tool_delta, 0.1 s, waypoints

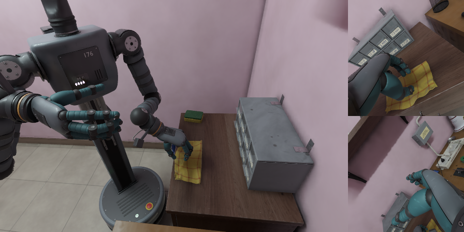R -157 198 318, 87 10 49, 48 10 -87, 96, tips 15 -12 123, 21 106 124, 4 106 125, -13 107 122, -28 104 102. L -21 555 459, 14 99 -2, -98 14 14, 30, tips 15 -24 124, 24 -69 126, 7 -69 125, -10 -40 66, -21 -39 59. Camera 642, -5 61 79, 100 8 0

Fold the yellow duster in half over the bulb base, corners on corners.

R500500500500500500500 L503502493500500500503t500502500i500498500m500498500r500500500l500500499
